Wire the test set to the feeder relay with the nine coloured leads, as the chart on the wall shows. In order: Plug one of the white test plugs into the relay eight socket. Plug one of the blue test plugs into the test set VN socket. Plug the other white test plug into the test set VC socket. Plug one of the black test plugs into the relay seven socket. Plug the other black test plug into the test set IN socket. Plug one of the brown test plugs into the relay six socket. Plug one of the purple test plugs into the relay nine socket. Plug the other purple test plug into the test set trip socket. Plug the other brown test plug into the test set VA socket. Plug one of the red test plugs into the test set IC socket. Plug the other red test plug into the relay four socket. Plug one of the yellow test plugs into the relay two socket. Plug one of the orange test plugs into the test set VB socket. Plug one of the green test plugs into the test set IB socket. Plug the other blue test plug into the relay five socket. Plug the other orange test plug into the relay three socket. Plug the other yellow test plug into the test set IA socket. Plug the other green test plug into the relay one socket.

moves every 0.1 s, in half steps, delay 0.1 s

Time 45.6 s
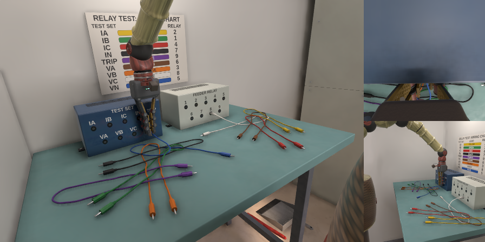C518 R466562422499600500585501553011e522432354

R503496497
R505498495498500499500
hold
hold
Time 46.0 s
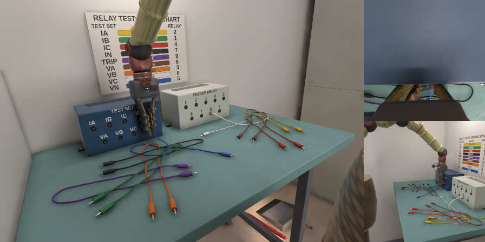C518 R466562422500600500585500553011e521432354

hold
R505498495500500500511
hold
hold
hold
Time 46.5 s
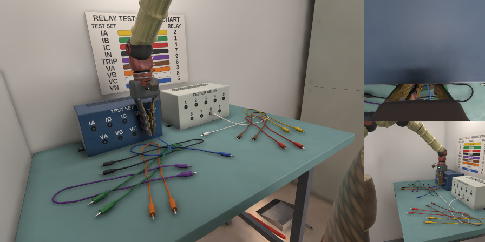C518 R466562422500600500584500554011e522431354

hold
hold
R507486498
R512464493
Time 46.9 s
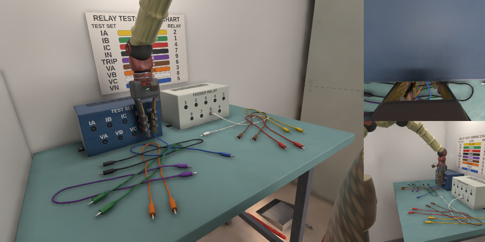C518 R466562421500600500584500554022e522431354

R529442491500490500520
R553434493500474500500
R577444499500454500500
R585462507500438500500
